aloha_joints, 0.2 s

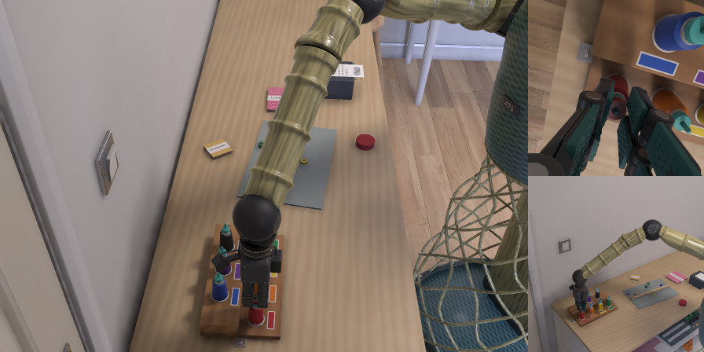R joints 110 -9 36 66 -39 -54 68, 856 163 100, 1 -1 -100, -36 -93 0, 16. Torso joints 693. Base. Camera 1066 863 1080, -23 -71 -67, -95 31 0
[1.923, -0.166, 0.621, 1.145, -0.684, -0.944, 1.194, 0.14, 0.693, 0.000, 0.000, 0.000]

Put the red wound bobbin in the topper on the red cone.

[1.917, -0.164, 0.624, 1.137, -0.680, -0.953, 1.187, 0.25, 0.693, 0.000, 0.000, 0.000]
